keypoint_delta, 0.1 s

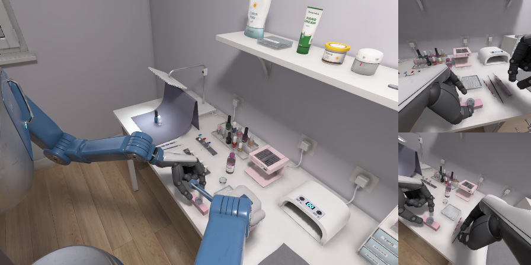R 106 652 451, -20 95 22, 71 -2 70, 0, tips 21 52 176, 23 80 178, 9 62 105, -14 57 94, -30 56 85. L 8 700 588, 38 84 -38, -74 3 -67, 21, tips 21 -36 176, 22 -96 178, 9 -62 106, -14 -57 94, -31 -56 84. Camera 779, 2 59 81, 100 -3 0

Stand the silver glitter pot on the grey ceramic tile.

R505493494506503493506504493t500500500i500500500m500500500r500500500l500500500 L520493487463519522477517518t500502500i499498500m500500500r500500500l501500499
